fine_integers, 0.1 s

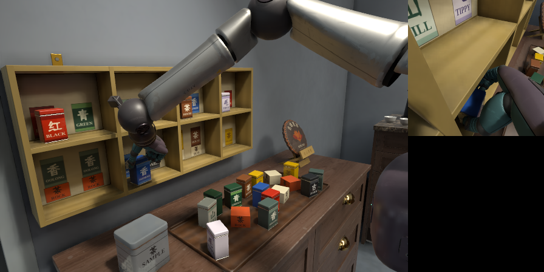R 730 130 1013, 57 12 -81, 21 -98 0, 47, tips 15 14 124, 23 77 125, 7 76 125, -10 42 56, -22 42 51. Base. Camera 99 472 1241, 70 -68 -22, -70 -71 -4
73036,12964,101326,-29139,-3161,-9377,4749,1466,1421,12418,2331,7725,12504,651,7617,12532,-977,4202,5614,-2202,4160,5130,0,0,0

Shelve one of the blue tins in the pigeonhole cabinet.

74125,13275,100826,-29113,-3174,-9430,3250,1566,2621,12318,2331,7125,12504,551,7017,12432,-984,4218,5587,-2159,4122,5169,-1,-10,1
